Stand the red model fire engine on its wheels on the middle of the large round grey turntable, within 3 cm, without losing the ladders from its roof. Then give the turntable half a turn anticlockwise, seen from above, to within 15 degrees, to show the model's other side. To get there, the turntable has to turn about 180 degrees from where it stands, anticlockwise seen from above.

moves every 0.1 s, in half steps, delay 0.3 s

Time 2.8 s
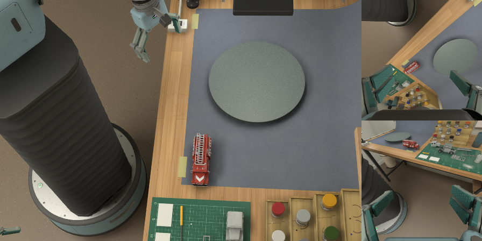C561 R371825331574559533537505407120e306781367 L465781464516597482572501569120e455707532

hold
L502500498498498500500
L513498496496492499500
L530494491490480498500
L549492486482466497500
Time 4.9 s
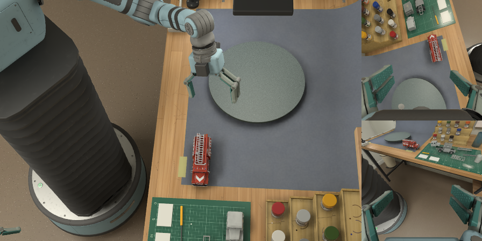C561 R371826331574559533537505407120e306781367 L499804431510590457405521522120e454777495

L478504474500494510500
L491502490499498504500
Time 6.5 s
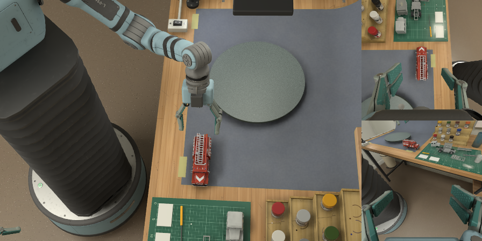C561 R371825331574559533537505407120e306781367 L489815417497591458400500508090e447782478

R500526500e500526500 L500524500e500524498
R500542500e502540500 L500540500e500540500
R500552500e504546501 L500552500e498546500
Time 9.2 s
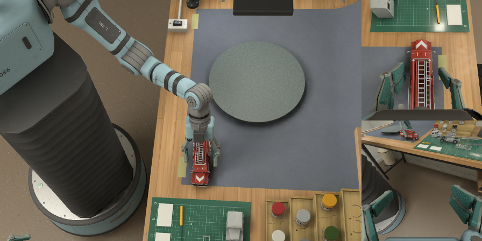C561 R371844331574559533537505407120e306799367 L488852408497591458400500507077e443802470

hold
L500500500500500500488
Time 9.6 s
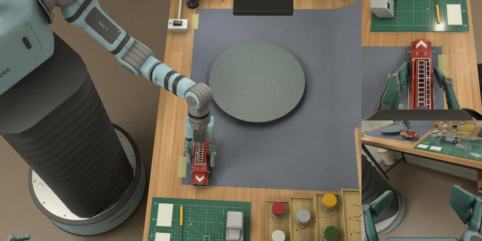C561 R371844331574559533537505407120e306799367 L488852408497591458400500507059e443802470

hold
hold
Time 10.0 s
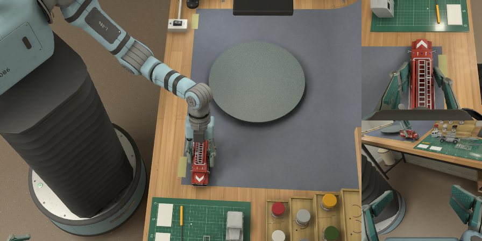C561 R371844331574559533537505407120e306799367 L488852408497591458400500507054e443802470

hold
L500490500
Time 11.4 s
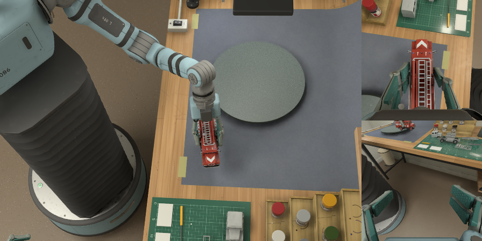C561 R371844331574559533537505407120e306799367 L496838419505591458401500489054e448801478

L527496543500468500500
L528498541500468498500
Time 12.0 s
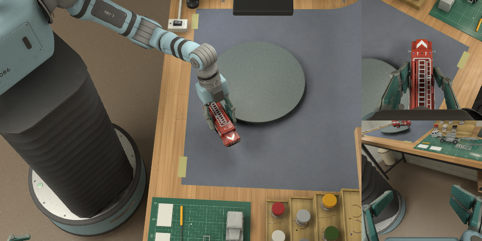C561 R371844331574559533537505407120e306799367 L506836434520591462412500453054e449801492

L524498538502468500500
L524500540502468500500
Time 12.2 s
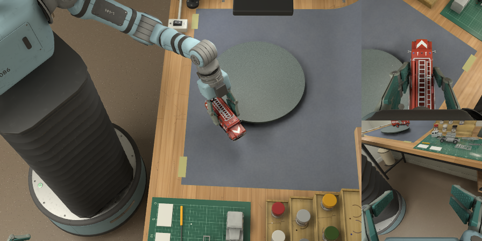C561 R371844331574559533537505407120e306799367 L508836438524591465418500443054e450800495

L524498540500468498500
L526498539500468498500
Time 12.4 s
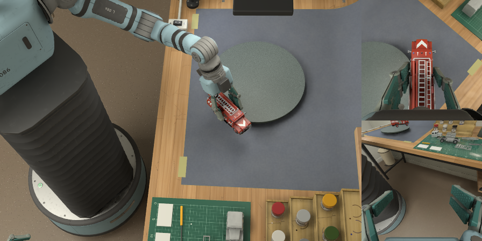C561 R371844331574559533537505407120e306799367 L511836442528591468425499433054e450799497

L526500541500470500500
L525500543500468500500
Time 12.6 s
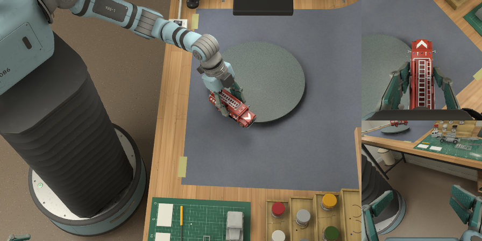C561 R371844331574559533537505407120e306799367 L514836447531591472434499425054e451799499

L525500545502468498500
L527500545502468500500
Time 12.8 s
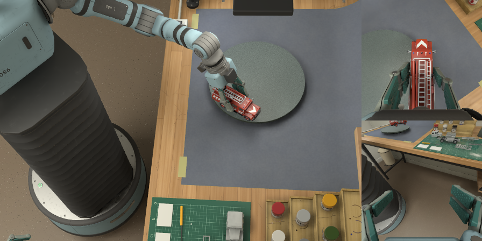C561 R371844331574559533537505407120e306799367 L517836451535591476444500417054e451798501

L529502547500468500500
L530502550500470498500
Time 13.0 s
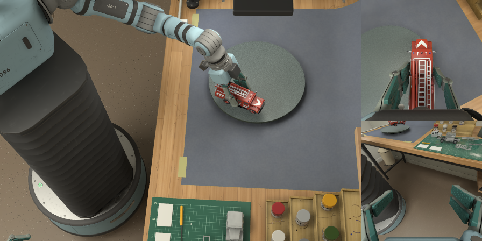C561 R371844331574559533537505407120e306799367 L520836456537591480454500411054e452797503

L532502552500470498500
L532504552500472500500
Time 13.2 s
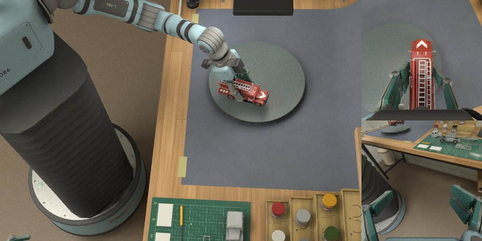C561 R371844331574559533537505407120e306799367 L523837461539591485466500406054e452796504

L528506549502478500500
L524508542502486498500
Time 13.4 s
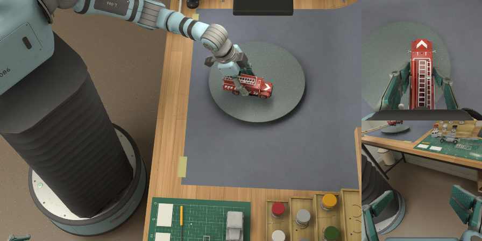C561 R371844331574559533537505407120e306799367 L526837465540591489474500403054e453795505

L519508531
L513510520500498498500
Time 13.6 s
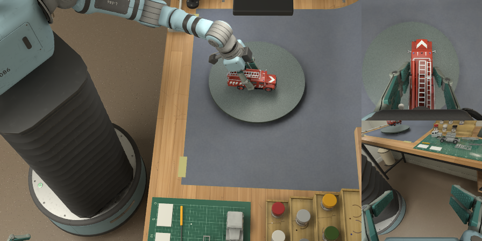C561 R371844331574559533537505407120e306799367 L530838472541591494487499401054e454793506

L506510511
hold
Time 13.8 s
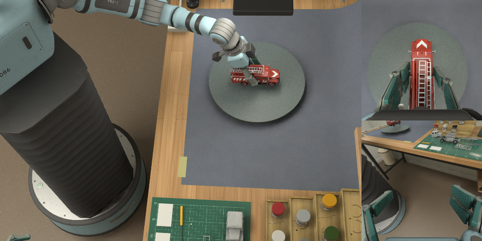C561 R371844331574559533537505407120e306799367 L533840477542591496491500400054e455792506

hold
hold
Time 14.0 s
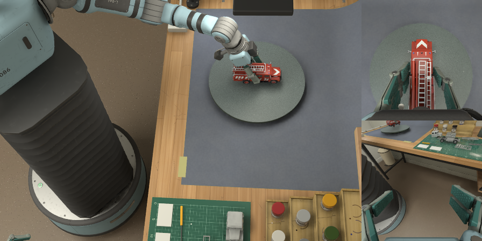C561 R371844331574559533537505407120e306799367 L534841478542591496492500400054e456791506

hold
hold
L498506500
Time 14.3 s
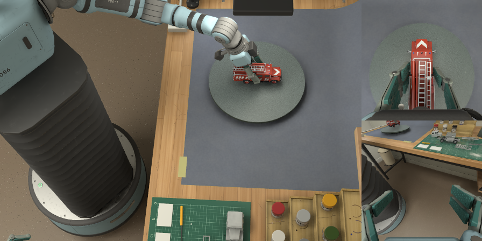C561 R371844331574559533537505407120e306799367 L534841479542591497492500400054e455791506

L496514501
L496514501
L498510500
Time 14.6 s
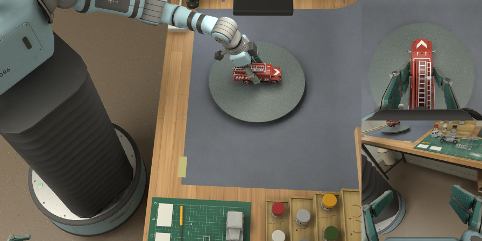C561 R371844331574559533537505407120e306799367 L534841479542591497492500400054e455791506

L498508500
L498504500500500500510
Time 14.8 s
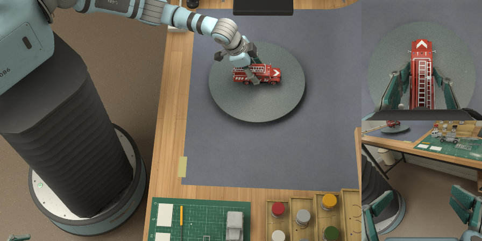C561 R371844331574559533537505407120e306799367 L534843479542591496492500400054e455792506

L500502500500500500506
L500502500
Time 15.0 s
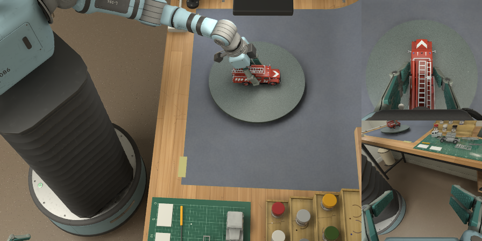C561 R371844331574559533537505407120e306799367 L534845479542591496492500400054e455793506

hold
L500500500500500500520
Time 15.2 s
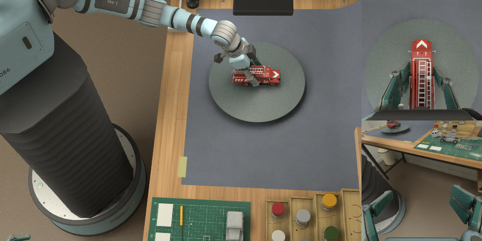C561 R371844331574559533537505407120e306799367 L534845479542591496492500400055e455793506

hold
hold
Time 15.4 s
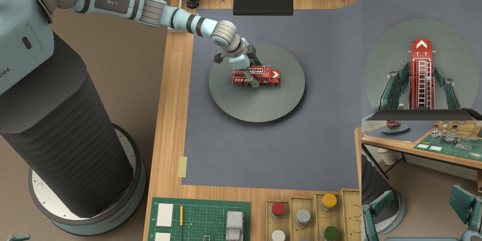C561 R371844331574559533537505407120e306799367 L534845479542591496492500400060e455793506

hold
hold
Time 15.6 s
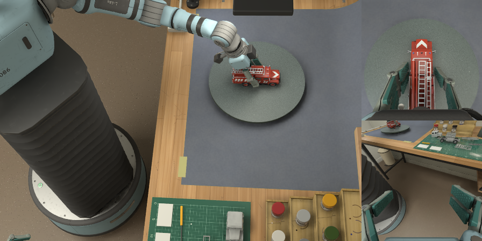C561 R371844331574559533537505407120e306799367 L534845479542591497492500400061e455793506

hold
L500484502
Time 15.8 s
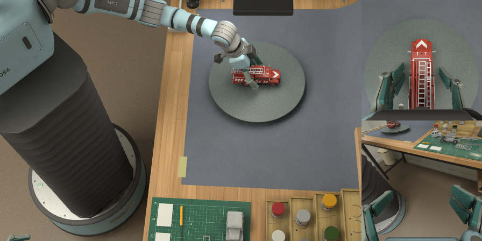C561 R371844331574559533537505407120e306799367 L534845479542591496492500400080e455793506

L500464502
L500444502
L499430504500500500494
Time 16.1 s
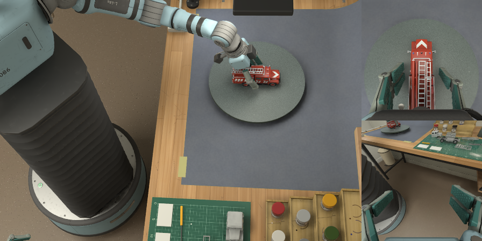C561 R371844331574559533537505407120e306799367 L534845479542591496492500400080e455793506

L505426519500496500500
L512436540500492498464
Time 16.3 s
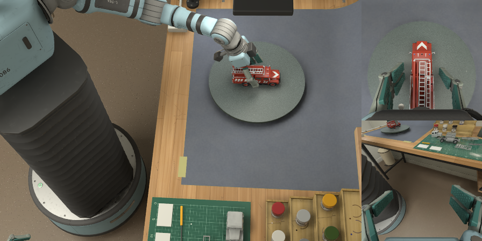C561 R371844331574559533537505407120e306799367 L534843479542591496492500400080e455792507

L518460564501488496500
L522488578501488496460
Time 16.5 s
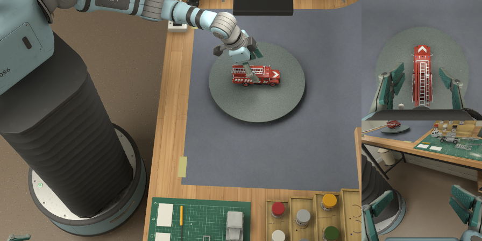C561 R371844331574559533537505407120e306799367 L534834479543590497492500400078e456789509

L523514583499486496460
L520534576499486494470
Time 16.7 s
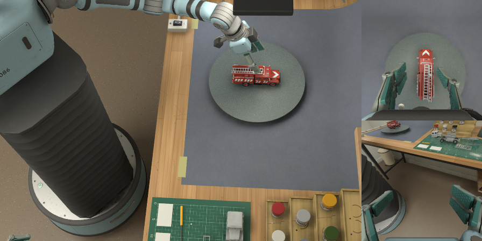C561 R371844331574559533537505407120e306799367 L534828482543590498494500400072e458785513

L517556559501486494500
L510572540503488494500
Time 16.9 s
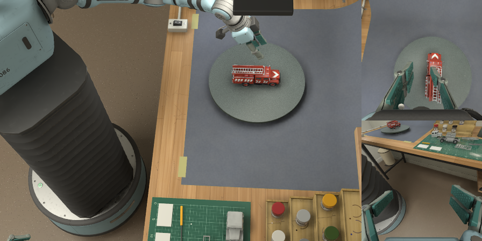C561 R371844331574559533537505407120e306799367 L537825492545589500500500400030e458782518

L505574521503490496500
L501564506
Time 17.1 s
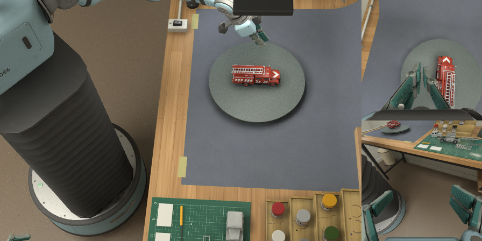C561 R371844331574559533537505407120e306799367 L540829500546589502505499400000e457780521

L500546502500498498500
L498528500
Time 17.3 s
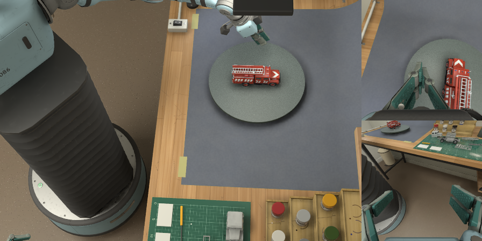C561 R371844331574559533537505407120e306799367 L541837505548588504509500400000e456783520

L498520500
L500514500
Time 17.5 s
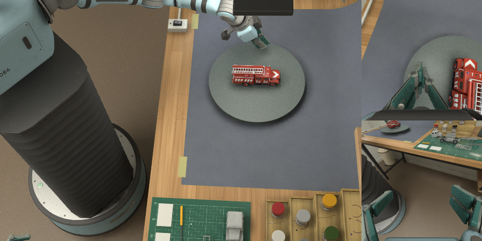C561 R371844331574559533537505407120e306799367 L541844506548588505512500401000e456786517

L500508498
hold
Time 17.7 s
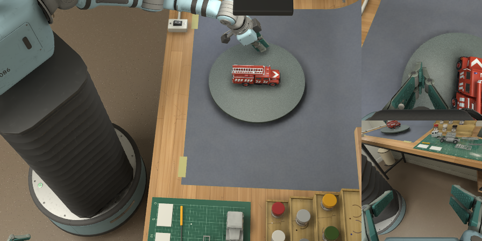C561 R371844331574559533537505407120e306799367 L541847506548587505512500401000e455787516

hold
hold
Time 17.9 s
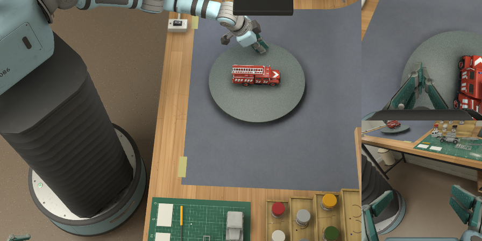C561 R371844331574559533537505407120e306799367 L541849506549587506512500401000e455788515

L490506500
L478506500500498502500
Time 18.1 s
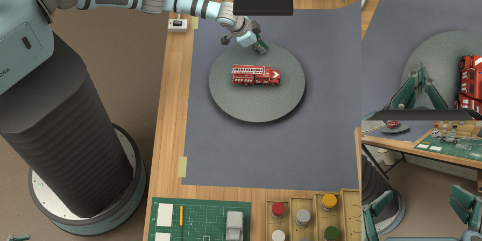C561 R370844331574559533537505407120e306799367 L541849506549587506512500401000e455788515

L465508500
L458508497499500504500
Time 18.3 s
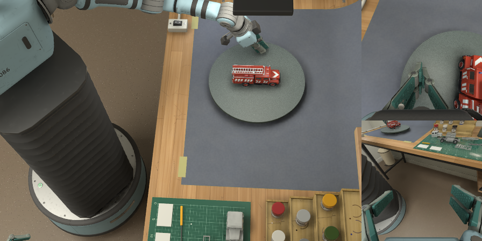C561 R370844331574559533537505407120e306799367 L541849506549587506512500401000e455788515

L451508492499500506500
L442508484499502506500
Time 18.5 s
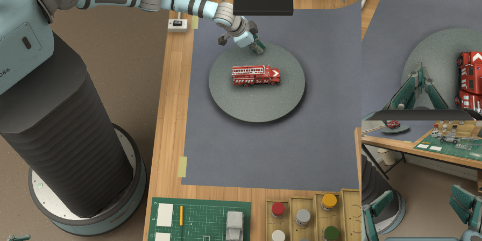C561 R370844331574559533537505407120e306799367 L539849506549587506513500401000e454788517

L437508474499504508500
L439508466499508508500
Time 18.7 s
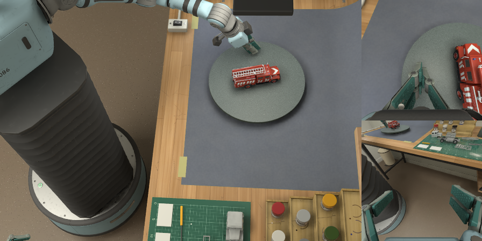C561 R370844331574559533537505407120e306799367 L534849506548587506513500401000e451788522

L443508454499510506500
L448508447499512506500
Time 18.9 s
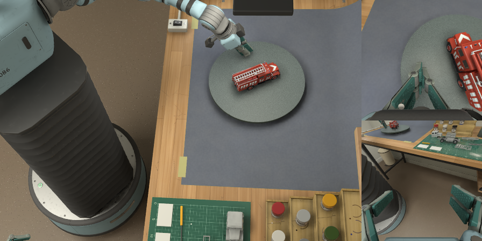C561 R370844331574559533537505407120e306799367 L528849504547588506512500401000e448787528

L455508438497516506500
L462508433497518506500
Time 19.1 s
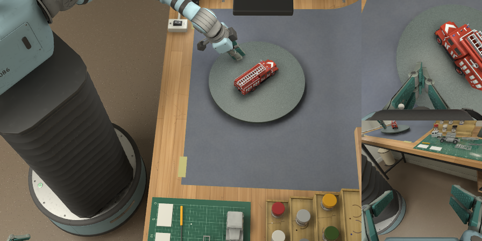C561 R370844331574559533537505407120e306799367 L521849500545589505510501400000e446786531

L475508429499518504500
L484508424499520504500
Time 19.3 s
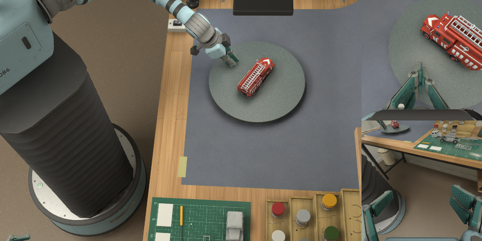C561 R370844331574559533537505407120e306799367 L514849493544590503504501400000e445787531

L496508422498520502500
L505508422498520500500
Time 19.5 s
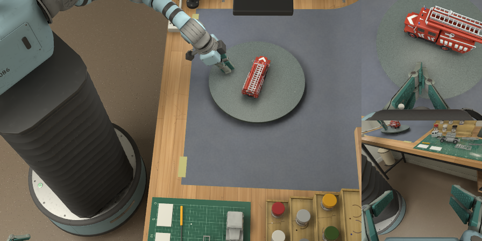C561 R370844331574559533537505407120e306799367 L510849486543590499497501400000e444790529

L516508424498520498500
L526508425498518498500
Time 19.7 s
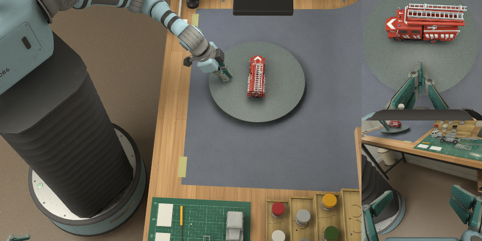C561 R370844331574559533537505407120e306799367 L509849480542591498492501400000e443796524

L538508431496514497500
L546506441496512497500
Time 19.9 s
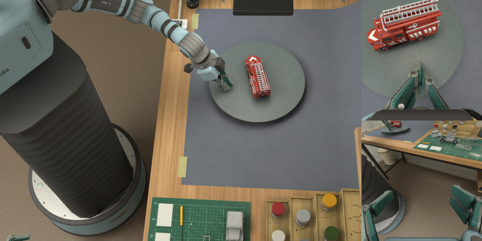C561 R370844331574559533537505407120e306799367 L510849469542590494483501401000e443800516

L553506450497510495500
L557506459497508495500
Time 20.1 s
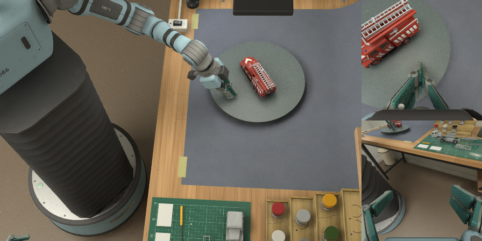C561 R370844331574559533537505407120e306799367 L513849461543590491477501403000e443803507

L557508471499504496500
L552508480499502496500
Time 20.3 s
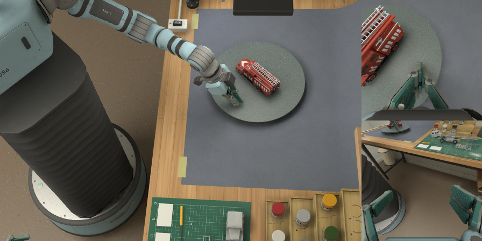C561 R370844331574559533537505407120e306799367 L517849456543590489474501403000e445803499

L544508489499500496500
L535508496
